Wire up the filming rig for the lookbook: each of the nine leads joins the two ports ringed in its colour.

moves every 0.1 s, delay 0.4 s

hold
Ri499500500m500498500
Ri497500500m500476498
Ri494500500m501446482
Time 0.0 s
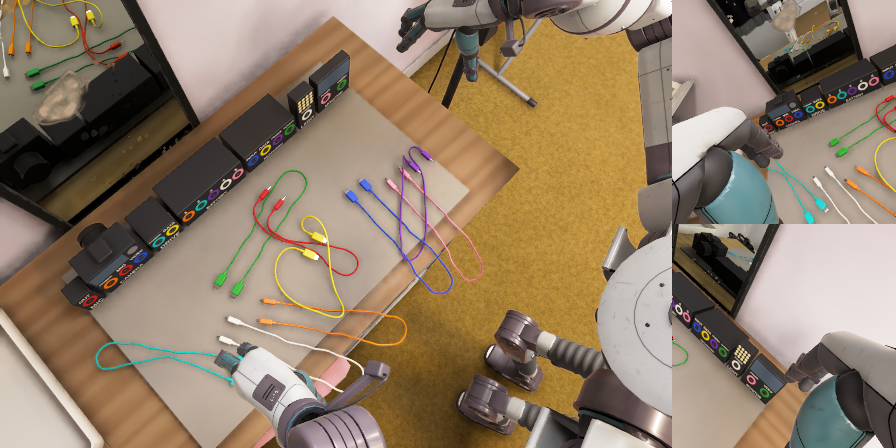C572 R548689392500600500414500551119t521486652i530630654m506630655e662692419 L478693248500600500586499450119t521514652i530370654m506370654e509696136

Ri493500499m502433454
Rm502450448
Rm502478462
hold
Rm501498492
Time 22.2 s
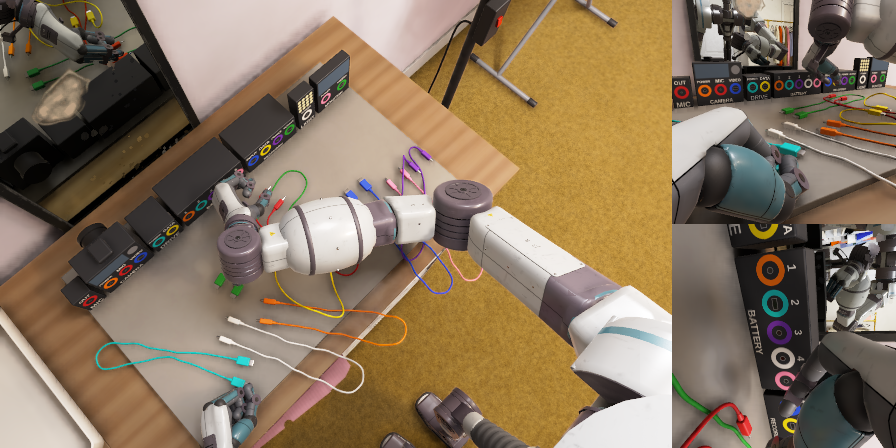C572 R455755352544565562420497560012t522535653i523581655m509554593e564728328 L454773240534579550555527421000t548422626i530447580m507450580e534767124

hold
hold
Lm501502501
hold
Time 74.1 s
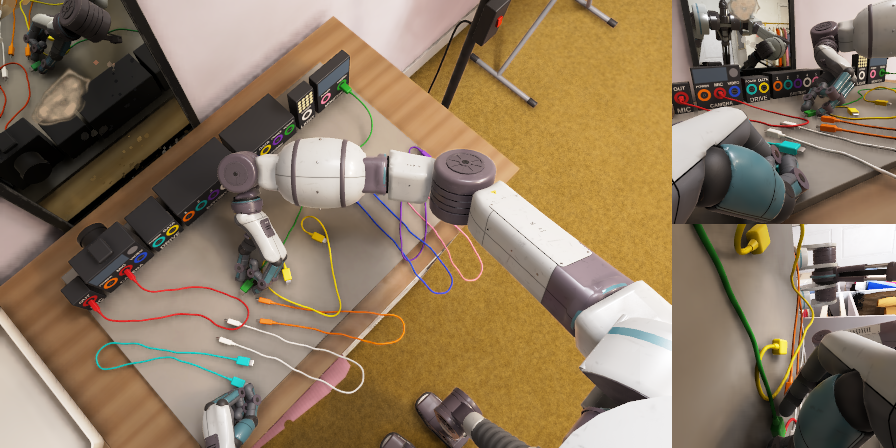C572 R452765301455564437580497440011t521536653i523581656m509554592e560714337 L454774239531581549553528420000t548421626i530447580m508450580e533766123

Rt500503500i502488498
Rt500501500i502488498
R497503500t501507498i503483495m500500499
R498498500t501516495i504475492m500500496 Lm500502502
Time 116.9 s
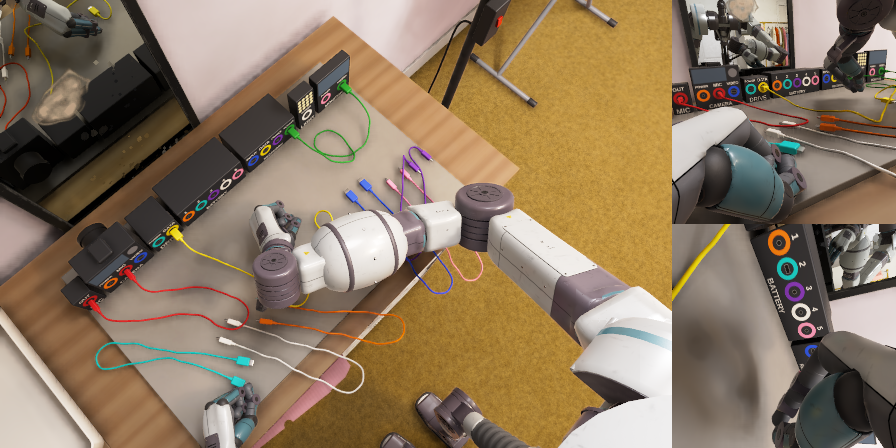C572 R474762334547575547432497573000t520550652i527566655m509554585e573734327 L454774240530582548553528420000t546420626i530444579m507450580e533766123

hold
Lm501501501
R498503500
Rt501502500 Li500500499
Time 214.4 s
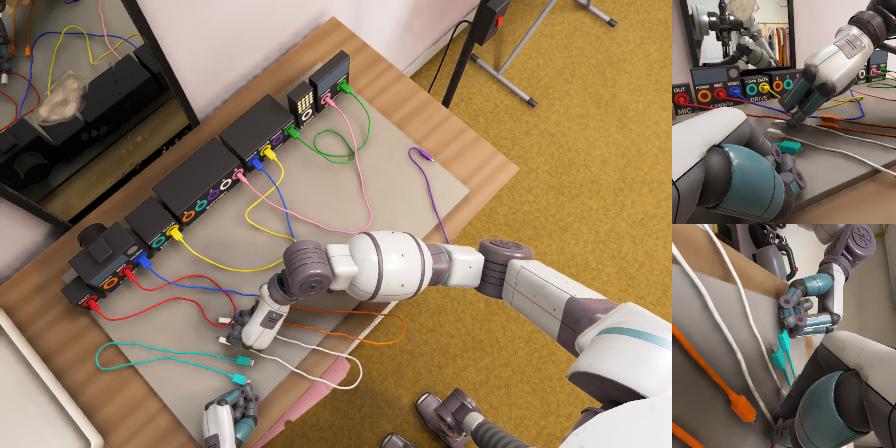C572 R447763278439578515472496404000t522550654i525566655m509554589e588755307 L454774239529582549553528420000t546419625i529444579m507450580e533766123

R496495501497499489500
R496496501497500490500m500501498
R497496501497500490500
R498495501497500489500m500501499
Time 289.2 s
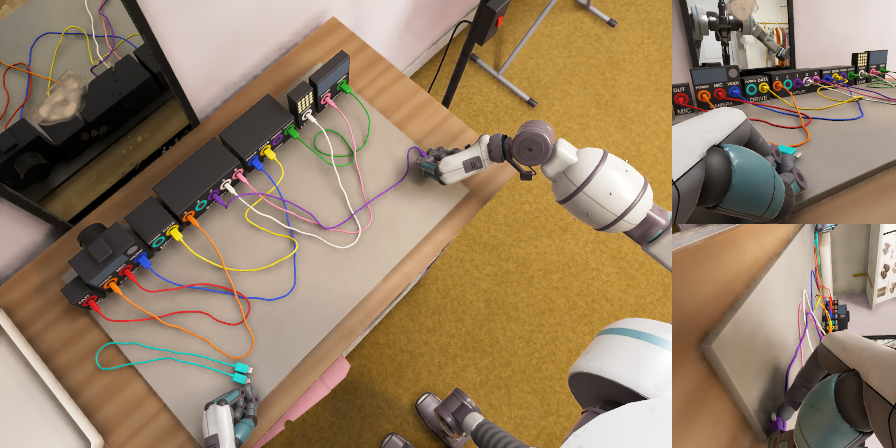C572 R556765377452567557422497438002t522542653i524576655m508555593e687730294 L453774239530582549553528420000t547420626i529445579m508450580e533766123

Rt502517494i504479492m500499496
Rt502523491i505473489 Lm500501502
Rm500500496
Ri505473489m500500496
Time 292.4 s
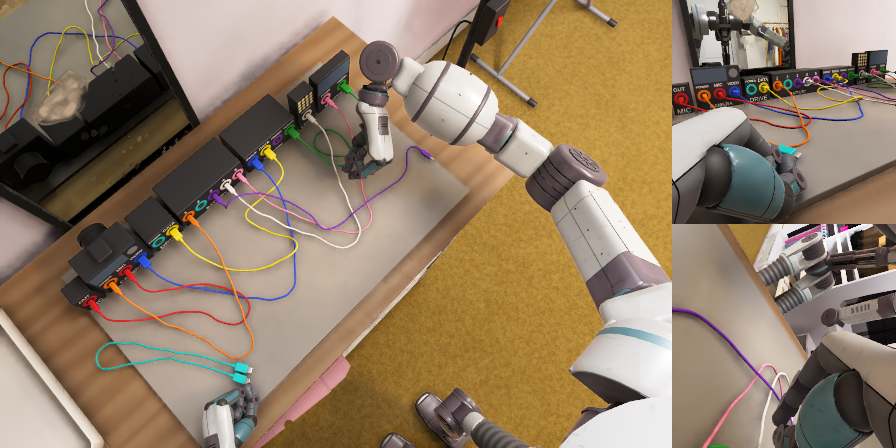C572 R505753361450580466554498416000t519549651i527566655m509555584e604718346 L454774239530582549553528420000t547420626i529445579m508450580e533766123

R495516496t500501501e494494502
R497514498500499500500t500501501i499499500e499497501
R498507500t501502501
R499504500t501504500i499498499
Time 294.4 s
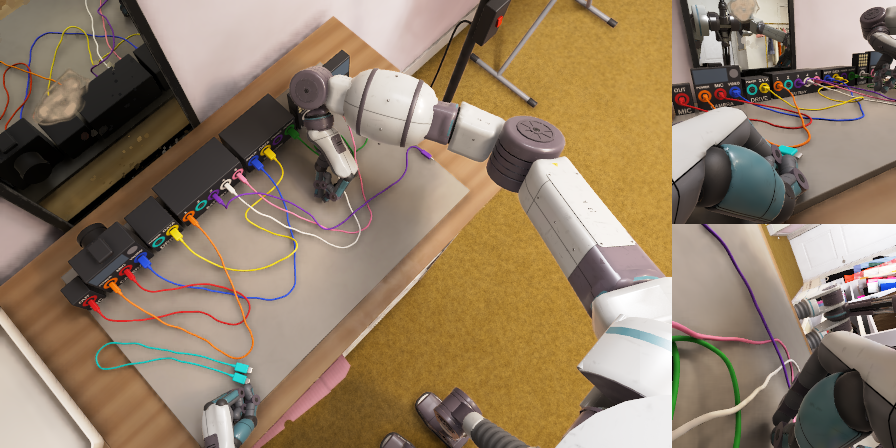C572 R493760352464582456575497434000t521545653i525570656m509554589e591704352 L453774239530582549553529420000t547421626i529445579m508450580e533766122

R536467514492523510500e575501498 Lt498498501
R540471516492526511500 Lt497498501i501502500
R541481516493527511500
R542490516495528510500 Lt496498500
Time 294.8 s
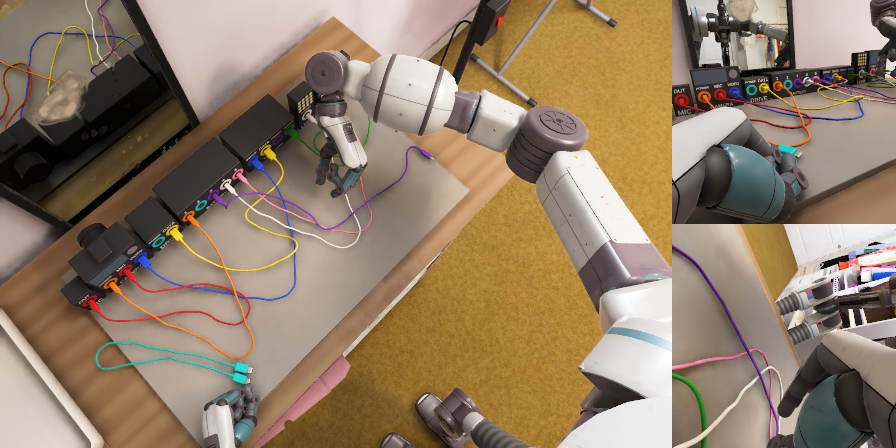C572 R499749355453578458565498424011t521536653i524580655m509554592e608702354 L453774239529582549552529420000t548421625i529446579m508449580e533766122

R542497516497529509500 Lm499502500
R542500515498529507500e582467477
R542501515499529505500 Lt496498499i500500501
R541505516499530503500
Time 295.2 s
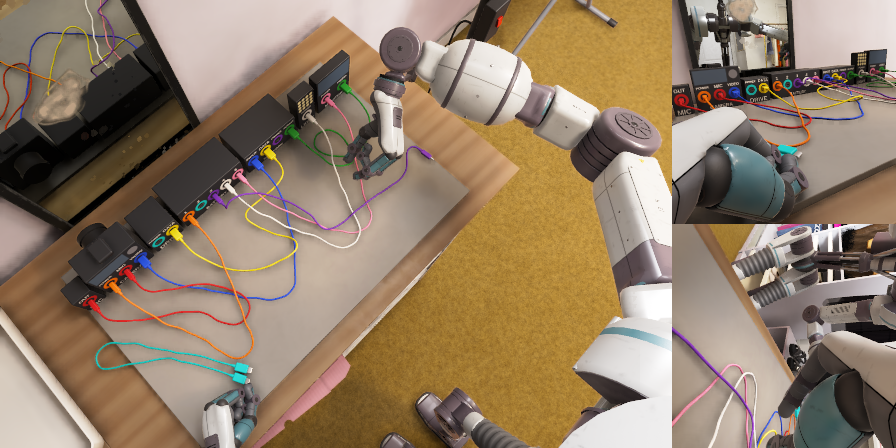C572 R515737362429566475532498405010t522536653i523580655m509554592e644700349 L453774239529582549552529420000t548420627i529447579m508449580e533766122

R540511515499530501500 Lt495498499
R538522515499529499500 Lt495498499
R535531515499527498500 Lm500502500
R530534513499523497500 Lt495498499
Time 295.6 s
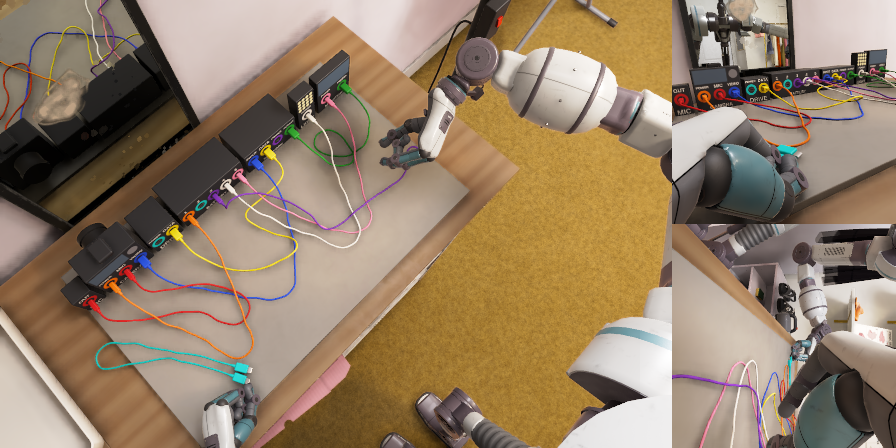C572 R533737369420559507489497401010t522536653i523580655m509554592e675683339 L453774239529582548552529420000t548420627i529447580m507450580e532766122

R524531511499519496500
R515520506499512497500
R506509503 Lt494498499
R501504502500502499500
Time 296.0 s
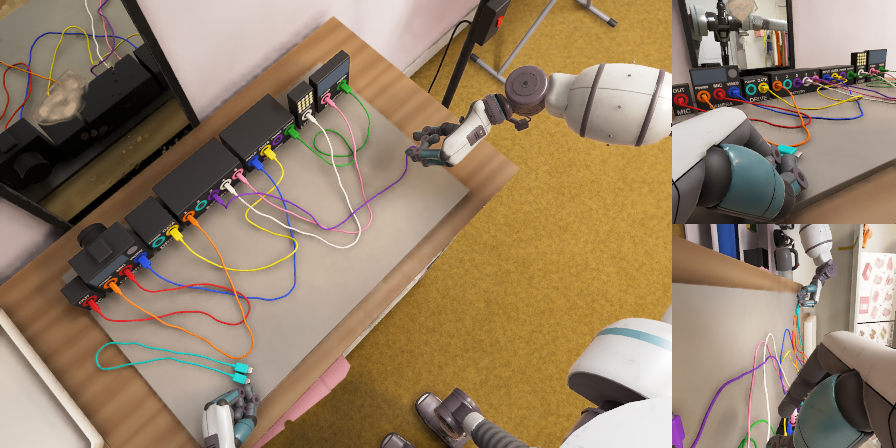C572 R549747376430561537450496414010t522536653i523580655m509554592e687661333 L453774239529582548552528420000t547420626i529446580m507450580e532766122

R500504502 Lt494497499
R501503501500501500500 Lm501502501
R501502501500501500500
R500502502500502499500 Lt493497499
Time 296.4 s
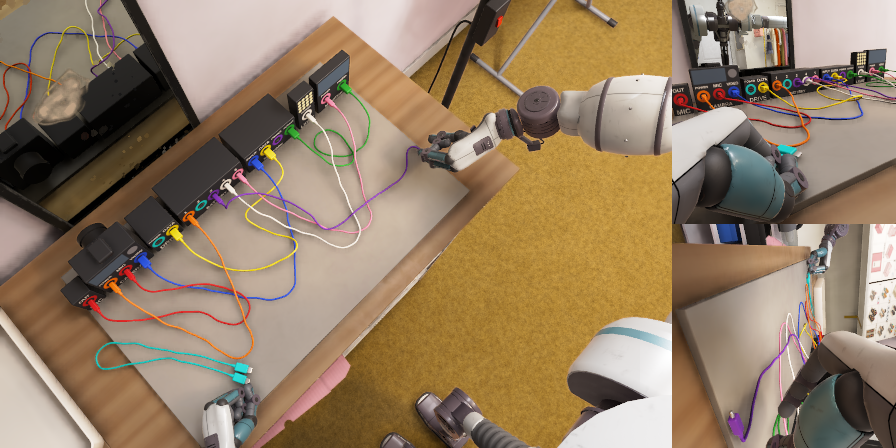C572 R556754379438564546438496422010t522536653i523580655m509554592e688658333 L453774239530582548552528420000t547420626i529447580m507450580e532766122

R500503501499502499500e502504498 Le506500502
R501504501e503503498
R500503501500501500500e502504497
hold
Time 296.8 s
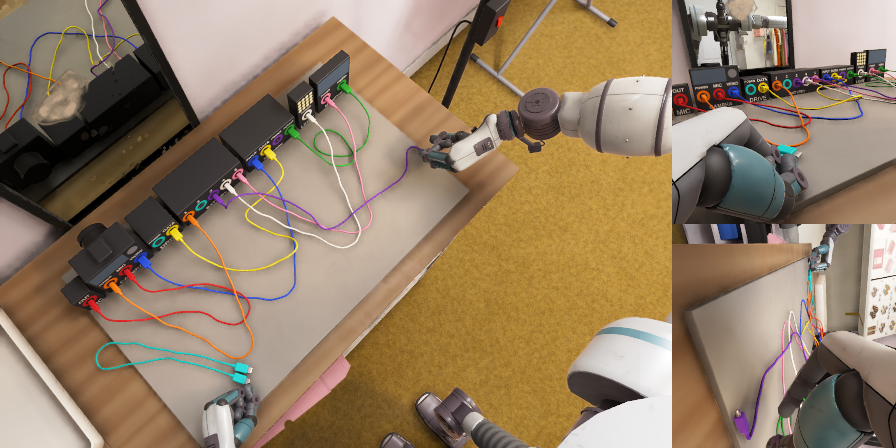C572 R557755379440564547436497423010t522536653i523580655m509554592e688658333 L453774239529582548552529420000t547420626i529447580m508451580e532766122

hold
Lt493497499m500501500
Lt492497499
hold
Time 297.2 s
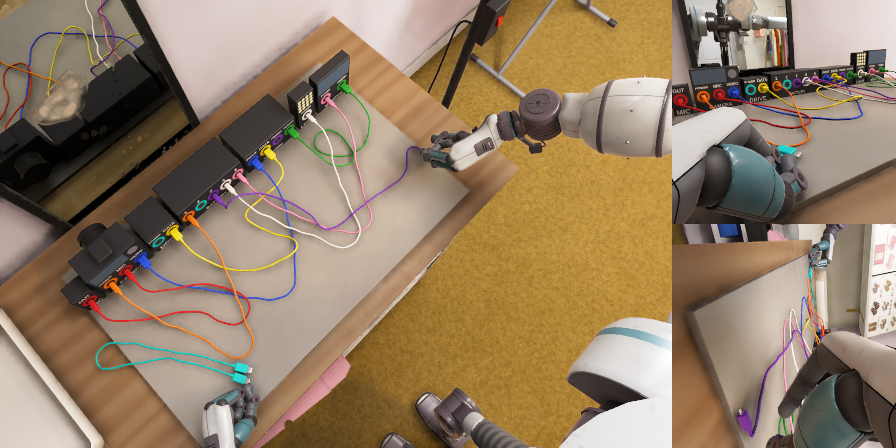C572 R557757380441565548435497424010t522536653i523580655m509554592e688659332 L453774239529582548552529420000t547420626i529447580m508451580e532767122

Lm499501500
hold
R497500500
R493499498499499500500
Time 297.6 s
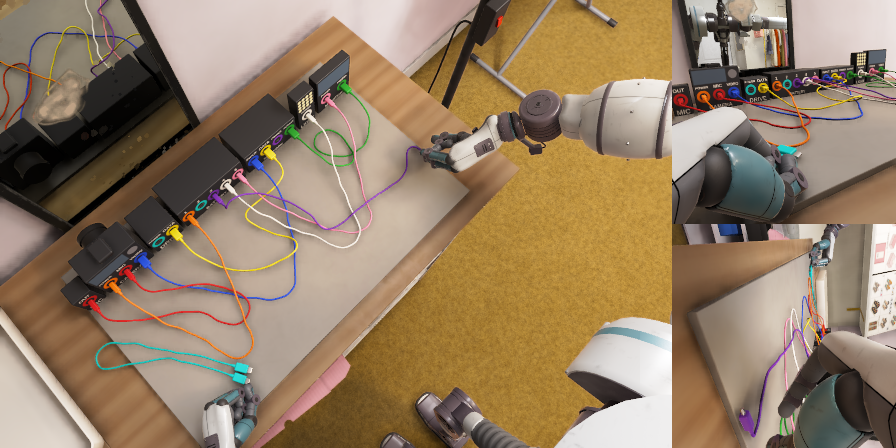C572 R557756380441564549435497424010t522536653i523580655m509554592e689659332 L453774239530582548552529420000t547420626i529446580m508451580e532767122

R487498495499497501500 Lt492497499i500500501
R482497493500495502500
R477496491500494502500 Lm500501501
R473494488500493503500
R470493485500492503500
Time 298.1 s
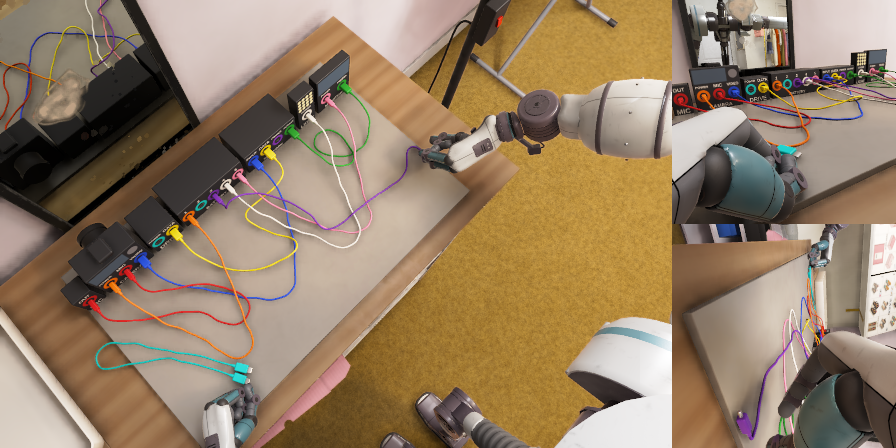C572 R555755378439564547436496423010t522536653i523580655m509554592e688660333 L453774239530582548552528420000t547420626i529446579m507450580e532767122

R467492483500491504500e490522506 Lm501500501
R466491482500491504500e487528506 Li500500501
R466491481499490504500e486529506
R466488481500490505500e486531504 Li500499500
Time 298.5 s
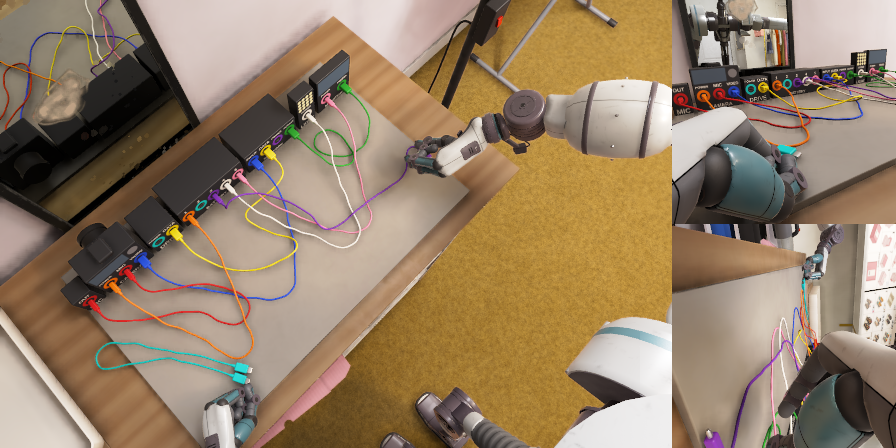C572 R544752373432562540445493417010t522536653i523580655m509554592e684666335 L453774239530582548552528420000t547420626i529446580m507450580e532767122

R469489482500491504500e488534501 Lm500501501
R472490483500492504500e488536499 Lt492498500
R476490486501493504500e489538496
R480491490501494503500e490539493
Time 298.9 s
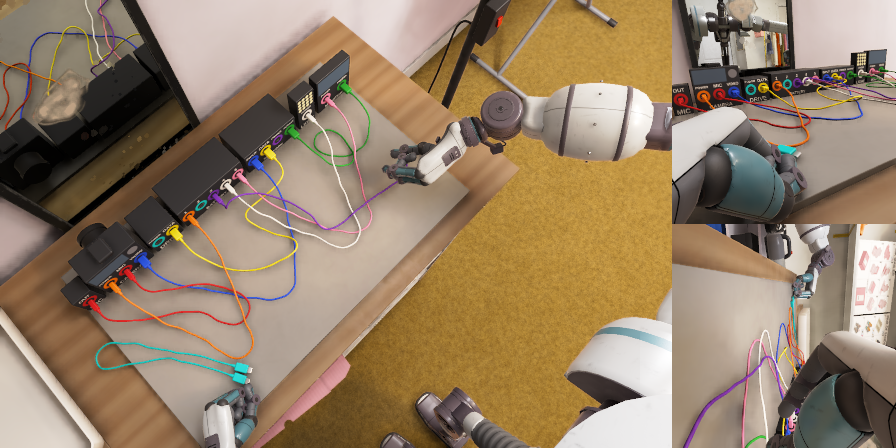C572 R530747364423557530458490410010t522536653i523580655m509554592e679678338 L454774239530582549552529420000t547420626i529445579m508450580e533767122

R485493494501496503500e491541489
R490494499501498502500e493541486 Li499500500
R495497503501500501500e495541482 Lt491498500
R501499507502502500500e496540479 Li500500501
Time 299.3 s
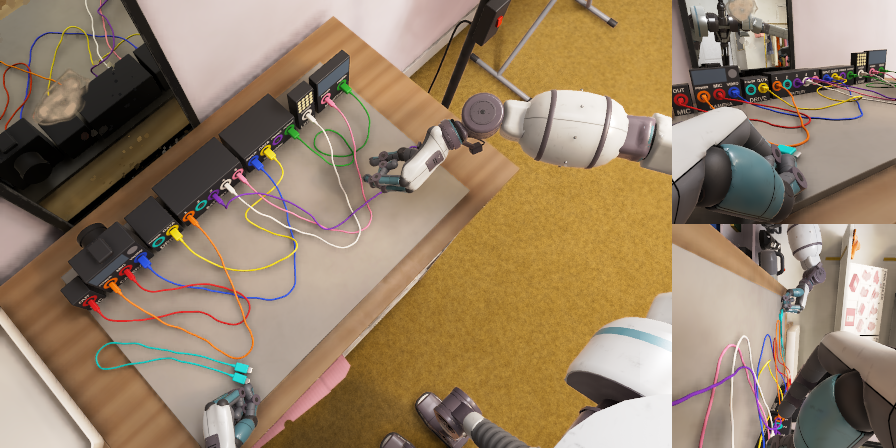C572 R520742358418552522468489406010t522536653i523580655m509554592e674694336 L454774239529582549552529420000t547420626i529445579m508450580e533767122

R507502511502504499500e499538476
R512505514501506498500e500536474
R517508517500507498500e501533473
R522510519500509497500e503530472
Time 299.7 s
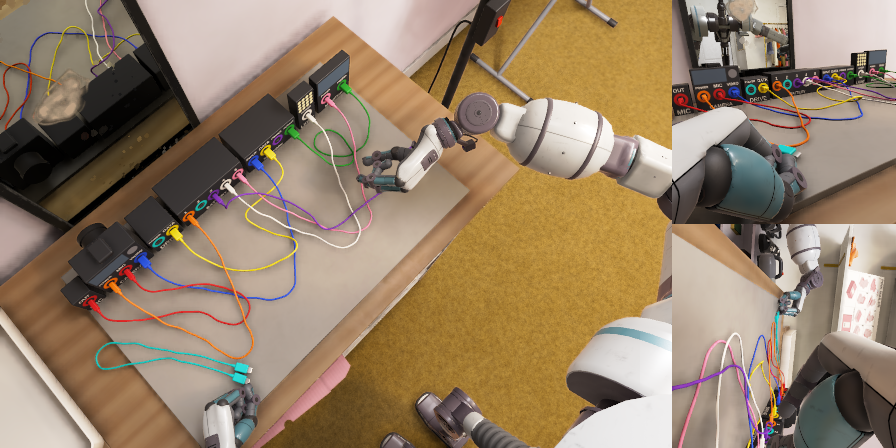C572 R518740359416550522469491405010t522536653i523580655m509554592e671711329 L454774239530582549552529420000t546420626i528444579m508450580e533767122

R527513520500510496500e504528471
R529513520499510495500e504525471
R531514519499510495500e503521472 Lm499501501
R531515517499510494500e504518474
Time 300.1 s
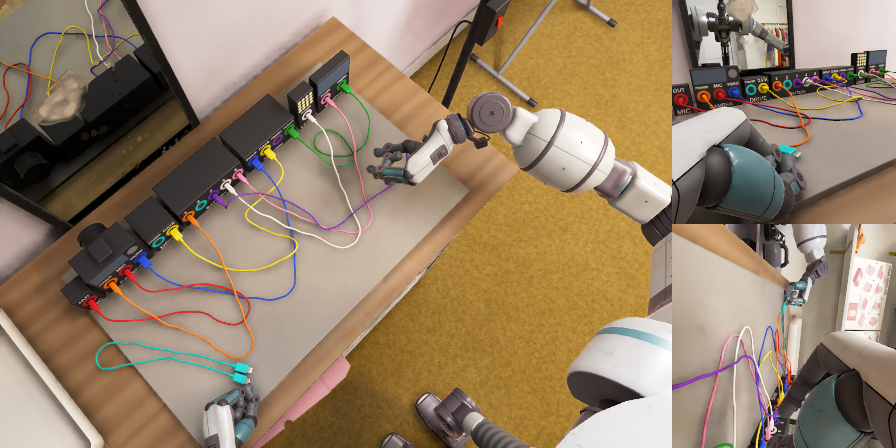C572 R527743366421552531459492409010t522536653i523580655m509554592e672726317 L454774239530582549553529420000t546420626i529444579m508450580e533767122

R531516515499510494500e505515476
R528514513499509495500e505512479 Lm500501501
R525512510498507496500e504509482 Lt492499500
R520510508498506496500e503507485
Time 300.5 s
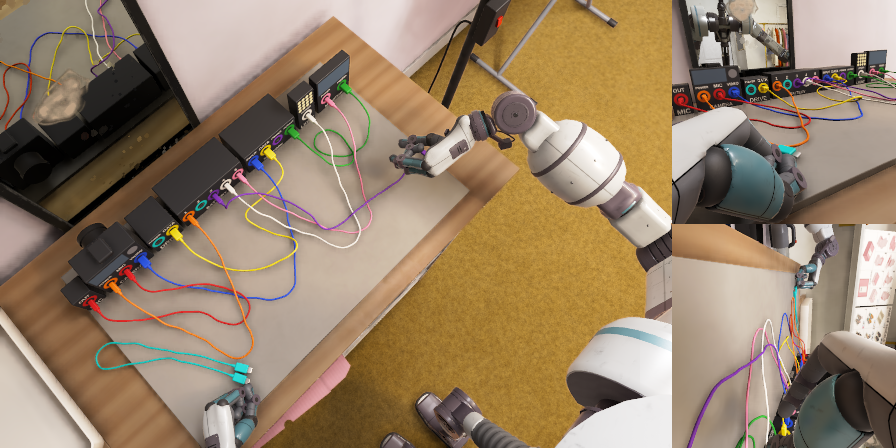C572 R542749374430558541446494416010t522536653i523580655m509554592e673736305 L454774239530582549553529420000t546420626i529444579m507450580e533767122

R515508506499505497500e502505489
R509506503500503497500e502503493
R503503502500502498500 Lt492499501
hold
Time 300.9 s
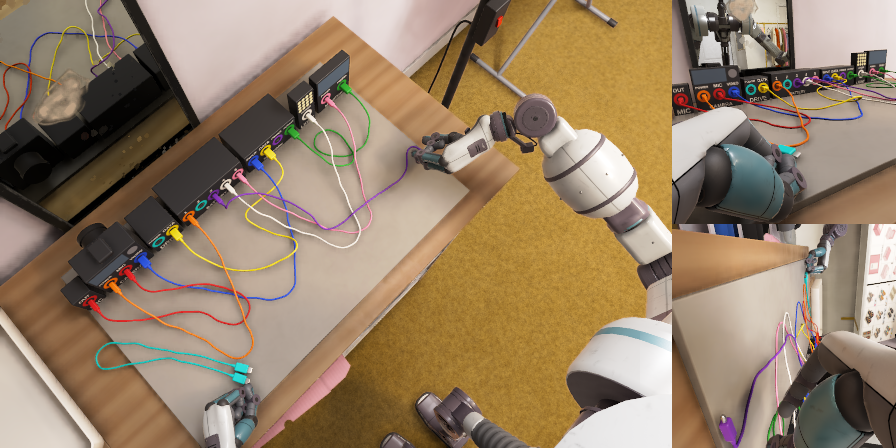C572 R554754379438563547437496422010t522536653i523580655m509554592e675741296 L454774239530582549553528420000t546420626i529444579m507450580e533767122

Lm501501501
hold
hold
R498505500498500502500
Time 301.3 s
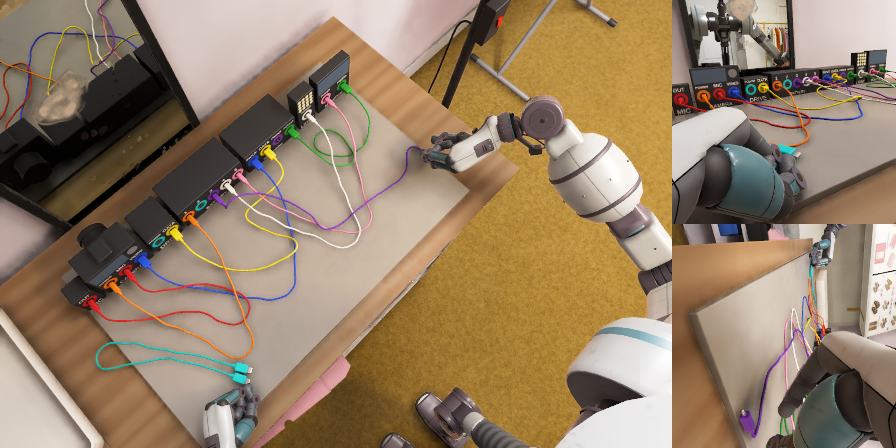C572 R557756380441564549434497425010t522536653i523580655m509554592e675741294 L454774239530582549553528420000t546420626i529444579m507450580e533767122

R498509500496500503500 Lm500501501
R497513500496500503500 Lt492500501
R497514501496499503500
R498515500
R498514500499500501500
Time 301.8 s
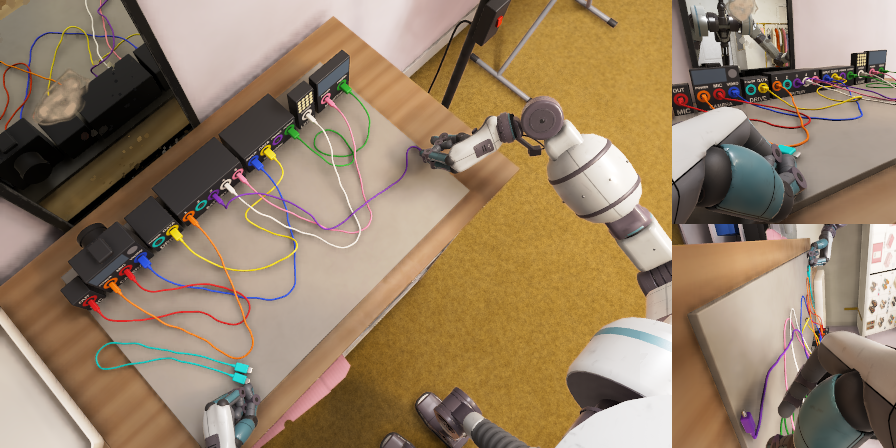C572 R557757379439564547434493425010t522536653i523580655m509554592e674743293 L454774239530582549553529420000t546420626i529444579m508450580e533767122

R498513500
R498511501 Lm499500501
R499507501
hold
